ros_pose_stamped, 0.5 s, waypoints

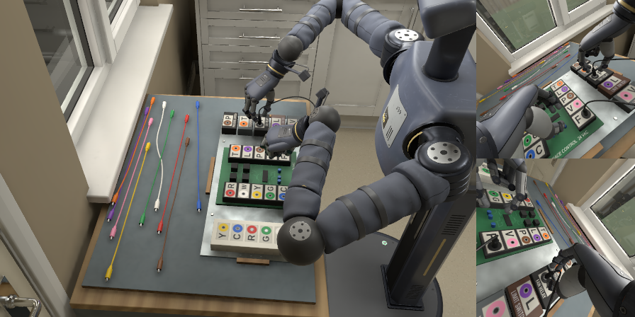R 455 -180 85, 0 0 -100, 83 56 0, 21, tips 15 29 124, 24 65 125, 6 65 125, -10 41 66, -21 40 59. L 391 -5 108, -5 -25 -97, -98 19 0, 22, tips 15 -28 125, 24 -66 125, 6 -66 125, -10 -40 66, -21 -40 59. Base. Camera 445 889 977, 5 -70 -71, -100 -8 1
right_pose: {position: {x: 0.4552, y: -0.1799, z: 0.0852}, orientation: {x: -0.467, y: -0.884, z: 0.000, w: 0.001}}
right_gripper: {position: 0.0207}
right_thumb: {thumb_x: 0.0148, thumb_y: 0.0289, thumb_z: 0.1242}
right_index: {index_x: 0.0236, index_y: 0.0648, index_z: 0.1253}
right_middle: {middle_x: 0.0062, middle_y: 0.0645, middle_z: 0.1252}
right_ring: {ring_x: -0.0100, ring_y: 0.0407, ring_z: 0.0660}
right_little: {little_x: -0.0213, little_y: 0.0396, little_z: 0.0594}
left_pose: {position: {x: 0.3912, y: -0.0046, z: 0.1081}, orientation: {x: 0.633, y: -0.764, z: 0.082, w: 0.099}}
left_gripper: {position: 0.0224}
left_thumb: {thumb_x: 0.0149, thumb_y: -0.0283, thumb_z: 0.1247}
left_index: {index_x: 0.0238, index_y: -0.0656, index_z: 0.1252}
left_middle: {middle_x: 0.0059, middle_y: -0.0658, middle_z: 0.1251}
left_ring: {ring_x: -0.0097, ring_y: -0.0403, ring_z: 0.0658}
left_little: {little_x: -0.0214, little_y: -0.0395, little_z: 0.0593}
base: {forward: 0.0000, left: 0.0000, turn_left: 0.000}

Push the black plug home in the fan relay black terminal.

right_pose: {position: {x: 0.4568, y: -0.1782, z: 0.0854}, orientation: {x: -0.467, y: -0.884, z: -0.001, w: 0.001}}
right_gripper: {position: 0.0107}
right_thumb: {thumb_x: 0.0148, thumb_y: 0.0334, thumb_z: 0.1242}
right_index: {index_x: 0.0236, index_y: 0.0593, index_z: 0.1254}
right_middle: {middle_x: 0.0062, middle_y: 0.0591, middle_z: 0.1252}
right_ring: {ring_x: -0.0100, ring_y: 0.0407, ring_z: 0.0654}
right_little: {little_x: -0.0210, little_y: 0.0396, little_z: 0.0591}
left_pose: {position: {x: 0.3913, y: -0.0046, z: 0.1080}, orientation: {x: 0.633, y: -0.764, z: 0.082, w: 0.098}}
left_gripper: {position: 0.0231}
left_thumb: {thumb_x: 0.0149, thumb_y: -0.0282, thumb_z: 0.1238}
left_index: {index_x: 0.0238, index_y: -0.0654, index_z: 0.1251}
left_middle: {middle_x: 0.0058, middle_y: -0.0657, middle_z: 0.1252}
left_ring: {ring_x: -0.0097, ring_y: -0.0397, ring_z: 0.0657}
left_little: {little_x: -0.0213, little_y: -0.0395, little_z: 0.0594}
base: {forward: -0.0001, left: 0.0000, turn_left: 0.000}
